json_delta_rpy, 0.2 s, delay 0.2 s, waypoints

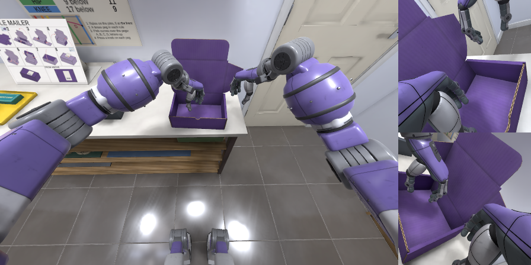R 574 -159 131, -1 0 -100, 86 51 -1, 44, tips 15 17 124, 21 77 126, 4 76 126, -13 77 122. L 579 19 83, -6 4 -100, -78 62 7, 44, tips 15 -17 124, 21 -76 125, 4 -76 125, -12 -77 121. Base. Head 0 56. Camera 160 0 491, 56 0 -83, 0 -100 0

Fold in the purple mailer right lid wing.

{"right": {"position": {"x": 47.5, "y": -60.7, "z": 12.6}, "rotation": {"roll": 3.4, "pitch": -6.1, "yaw": -3.8}, "grip": 0.47, "thumb": {"thumb_x": 0.2, "thumb_y": 0.6, "thumb_z": 0.6}, "index": {"index_x": 0.0, "index_y": 0.6, "index_z": 0.2}, "middle": {"middle_x": 0.1, "middle_y": 0.7, "middle_z": -0.4}}, "left": {"position": {"x": 6.7, "y": -6.1, "z": -70.3}, "grip": 0.47, "index": {"index_x": 0.7, "index_y": -0.5, "index_z": -0.1}, "middle": {"middle_x": -0.1, "middle_y": -0.5, "middle_z": -0.2}}, "base": {"forward": 0.8, "left": 0.0, "turn_left": 0.0}}
